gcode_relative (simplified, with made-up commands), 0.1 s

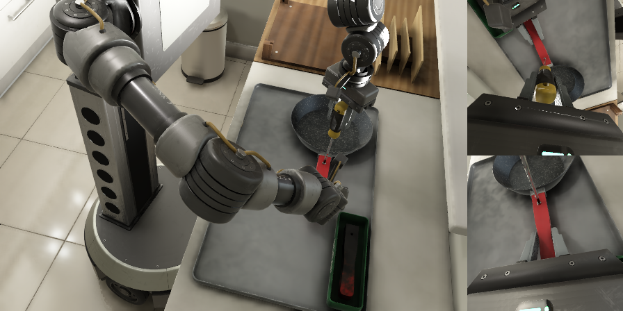R 532 -68 38, -13 71 -69, 98 18 0, 27. L 520 4 201, -1 0 -100, -89 45 1, 33. Base. Camera 588 -800 941, -24 61 -76, 90 43 6

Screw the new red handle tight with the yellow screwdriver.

T1 G91 G1 X0.0 Y0.0 Z0.0 A0.0 B0.0 C0.0 S0.3
T2 G91 G1 X0.0 Y0.0 Z0.0 A-0.1 B0.1 C-1.8 S22.9
